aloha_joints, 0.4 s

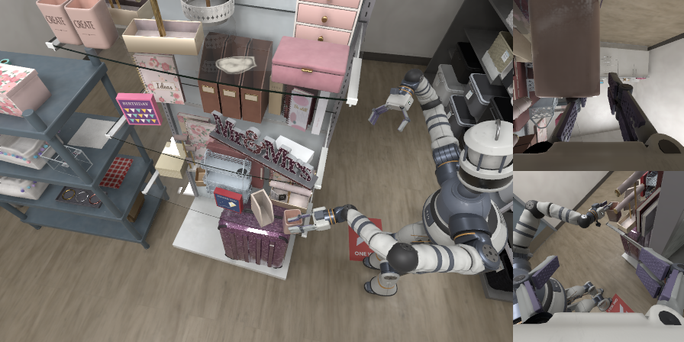R joints 154 84 91 109 139 81 6, 329 -250 1132, 37 74 -56, 67 -63 -40, 120. L joints 124 19 54 92 29 70 -64, 647 142 890, 91 22 -34, -24 97 0, 32. Torso joints 402. Camera 712 656 1972, 10 -57 -81, -98 -17 0
[2.172, 0.324, 0.943, 1.606, 0.504, 1.220, -1.120, 0.26, 2.685, 1.474, 1.593, 1.903, 2.421, 1.410, 0.112, 1.00, 0.402]

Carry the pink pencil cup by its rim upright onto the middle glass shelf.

[2.172, 0.324, 0.943, 1.605, 0.504, 1.220, -1.120, 0.00, 2.685, 1.474, 1.593, 1.903, 2.421, 1.410, 0.112, 1.00, 0.402]
